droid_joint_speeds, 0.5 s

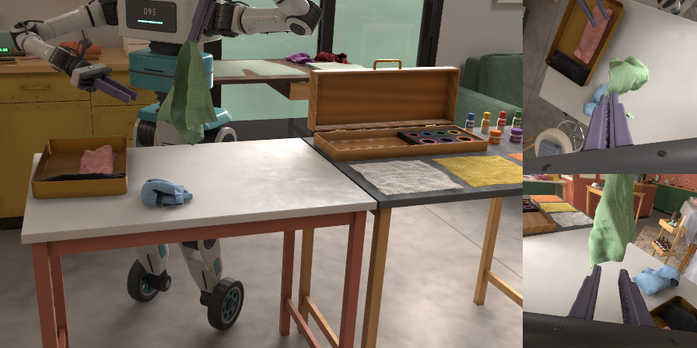R joints 70 37 -88 108 -53 28 -60, 389 104 206, -8 94 -34, 100 8 0, 28. L joints 107 76 -63 110 116 -108 -58, 372 323 397, 22 -27 -94, -94 19 -28, 2. Torso joints 387. Base. Camera 1747 1252 618, -83 -43 -35, -47 88 3

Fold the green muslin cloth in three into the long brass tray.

[0.00, 0.00, 0.00, 0.00, 0.00, 0.00, 0.00, 0.78, -0.06, 0.00, 0.07, -0.01, -0.01, -0.04, -0.69, 1.00, 0.000, 0.000, 0.000, 0.000]
